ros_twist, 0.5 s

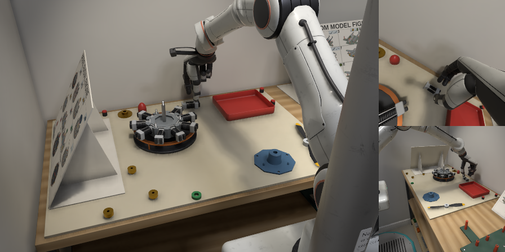R 856 28 75, 0 0 -100, 100 -8 0, 39, tips 21 37 177, 34 97 178, 9 97 178, -14 57 94, -30 55 85. Base. Camera -247 370 628, 82 -24 -52, -29 -96 -2

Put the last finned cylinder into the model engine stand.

twist: {linear: {x: 0.008, y: 0.009, z: -0.072}, angular: {x: 0.00, y: -0.01, z: -0.02}}
gripper: {position: 0.039}
thumb: {thumb_x: 0.000, thumb_y: 0.000, thumb_z: 0.000}
index: {index_x: 0.000, index_y: -0.002, index_z: 0.000}
middle: {middle_x: 0.000, middle_y: 0.000, middle_z: 0.000}
ring: {ring_x: 0.000, ring_y: 0.000, ring_z: 0.000}
little: {little_x: 0.000, little_y: 0.000, little_z: 0.000}
cmd_vel: {linear: {x: 0.000, y: 0.000}, angular: {z: 0.000}}
